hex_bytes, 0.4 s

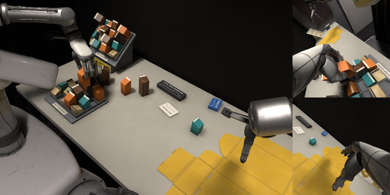R 328 566 468, 0 100 0, 60 0 80, 104, tips 9 -10 133, 25 112 135, 6 113 135, -11 113 131. L -245 655 916, 1 100 0, -72 1 69, 32, tips 14 -25 134, 27 -73 135, 8 -73 136, -11 -46 60. Base. Camera 830, 3 65 76, 100 -5 0

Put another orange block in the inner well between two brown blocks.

80080080080080080000080080080080080080080080080080080080080C80FB257F37F0802D6B8007FF80C800800800800800800800800800800800800
